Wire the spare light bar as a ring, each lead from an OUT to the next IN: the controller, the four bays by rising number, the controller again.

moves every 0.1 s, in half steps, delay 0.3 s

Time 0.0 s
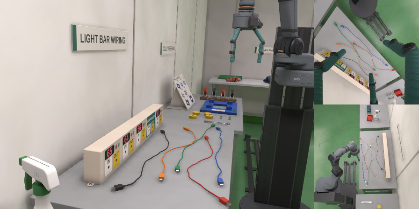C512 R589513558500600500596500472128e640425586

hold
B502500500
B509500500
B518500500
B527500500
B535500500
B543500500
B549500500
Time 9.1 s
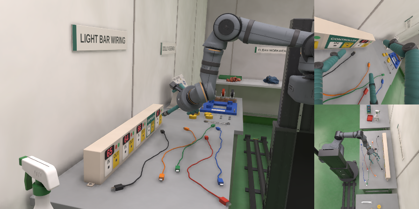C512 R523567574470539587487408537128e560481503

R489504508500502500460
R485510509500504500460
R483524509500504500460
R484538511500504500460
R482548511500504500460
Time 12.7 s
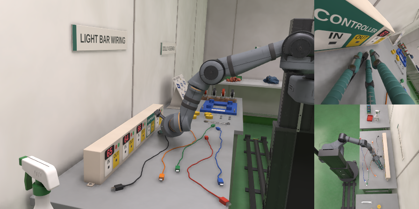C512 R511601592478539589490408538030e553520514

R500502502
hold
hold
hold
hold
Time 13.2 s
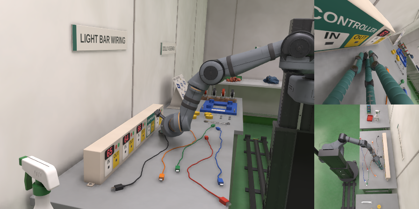C512 R512601594478539589491408538020e553520516

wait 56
R500482500
R500462500e490454504
R502438498500496500500
R502426498500490500500
R503438495500482500500
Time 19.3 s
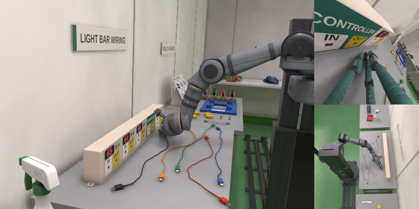C512 R511599594478539589491408538020e553519515

R505464493500474500500
R505486493502468500500
R505496491502466500500
R504500489500464500500
R504500489500464500500
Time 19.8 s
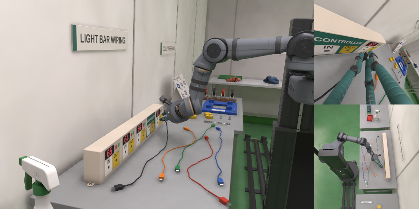C512 R512585592463540584484408536020e555501518

R504502489500464500500
R505502491500464500500
R505500491500464500500
R503500491500464500500
R501502492500464500500
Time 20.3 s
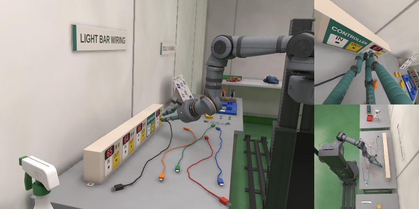C512 R514585589438539568473408529020e565498529

R497504494500464500500
R493514495500464500500
R489522496500464500500
R489530498500468500500
R492532499500474498500
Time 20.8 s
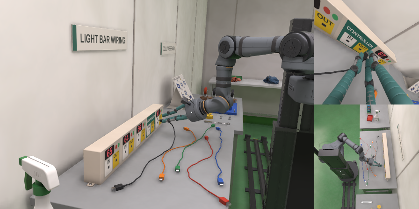C512 R514585586420539545466408519020e575498545

R494528501502484498500
R496518501502492500500
R496508499500498500500
hold
hold
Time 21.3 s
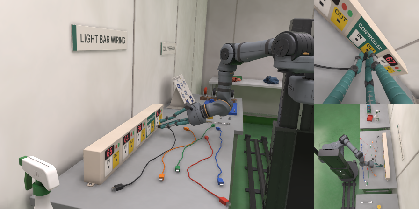C512 R511593585412540525462408510020e580505558

hold
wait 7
R496500503
R493502505
R489502506
R487500504
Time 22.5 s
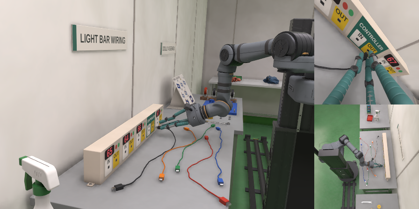C512 R511593585412540525462408510020e580506558

R487500504
R487500504
R493500507
R500500510
R497498507
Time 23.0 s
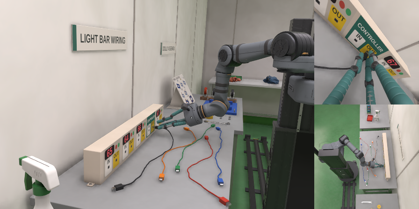C512 R508594586412540525462408510020e578506557

R494498503
R492500501
R494500501500500502500
hold
hold
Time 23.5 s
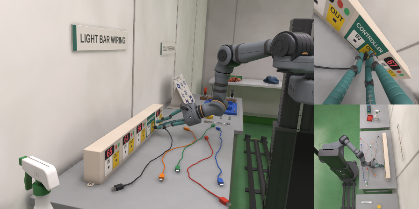C512 R506594587412540525461408511020e578506558

hold
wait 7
R498500500502500500500
R496500501
R490500504
R483500505
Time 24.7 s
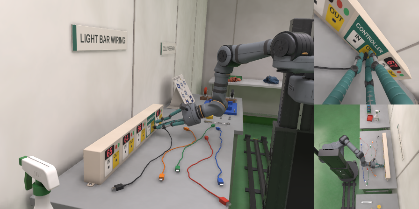C512 R506594587412540525462408511020e577507558

R481500505
R483500505502502502500
R483500505
R481500505
hold
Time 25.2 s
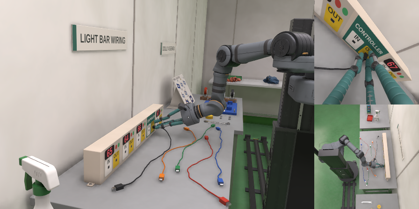C512 R505594588412540525461408510020e576507557

hold
R489500504
R494500501
R496500501
R498500500
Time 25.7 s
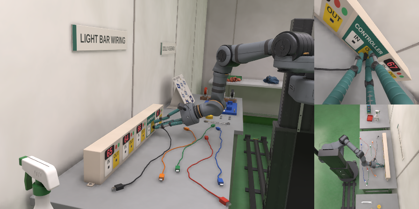C512 R504594588412540526461408511020e576507556

hold
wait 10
R500500500
R502500500
R504500499
hold
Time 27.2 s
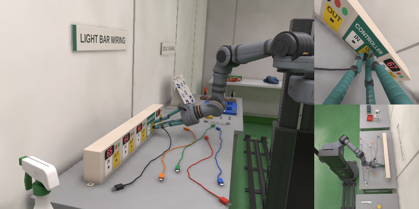C512 R504594588412539526462408510020e576507556

hold
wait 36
R504500499500500500510
hold
hold
hold
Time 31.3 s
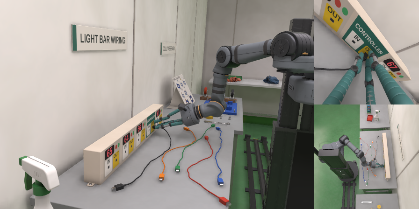C512 R504594588412539526462408509020e576507556

R502500500
R504488499
R510472498
R519456491
R525448481498498500500
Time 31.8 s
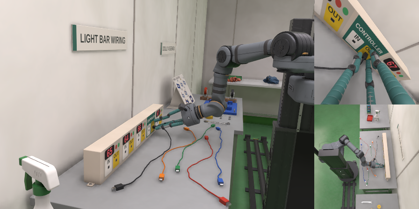C512 R505594588412539526462408509030e577507556

R519460460498492500500
R511480435500486500500
R499496411500480500500
R486500395500476500500
R481500392500476500500
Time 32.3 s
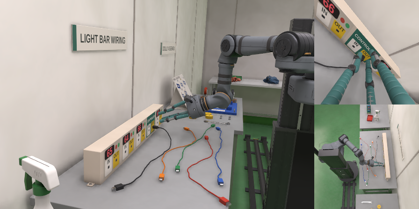C512 R510583581411539523462408509030e580496556

R481500390500474500500
R481500392498474500500
R481500390498474500500
R481500390500476500500
R481500390500476500500
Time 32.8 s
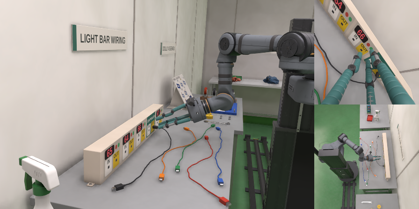C512 R506582553408540503460408500030e576494549

R479500390500476500500
R479500392498474500500
R481500392498474500500
R481502392500476500500
R481500390500476500500
